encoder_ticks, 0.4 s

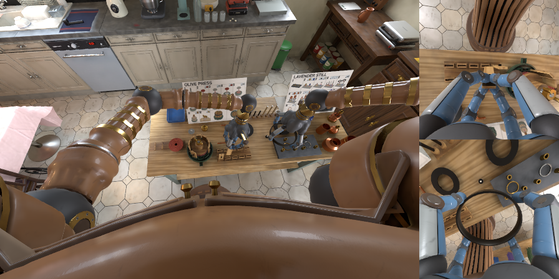R joints 80 104 -131 129 74 -49 -145, 421 -463 1022, 0 0 -100, -96 -27 0, 140, tips 0 -80 179, 79 0 179, 0 80 179, -80 0 179. L joints -1 65 -98 90 84 -91 51, 404 -172 966, -31 18 -93, -68 64 35, 7, tips 0 13 177, 11 3 176, -2 -13 177, -13 -3 177. Torso joints 521. Base. Camera 97 -12 1743, 42 -4 -91, -11 -99 0
2955,3237,557,3519,2886,1485,395,140,0,-80,179,79,0,179,0,80,179,-80,0,179,2032,2789,928,3067,3001,1010,2631,7,0,13,177,11,3,176,-2,-13,177,-13,-3,177,521,0,0,2048

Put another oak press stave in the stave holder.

2956,3237,557,3519,2887,1486,393,125,0,-60,177,44,3,174,0,45,175,-44,4,174,2026,2758,903,3024,2966,1048,2603,0,-2,-12,159,-20,-13,152,5,22,149,23,13,148,522,0,0,2048
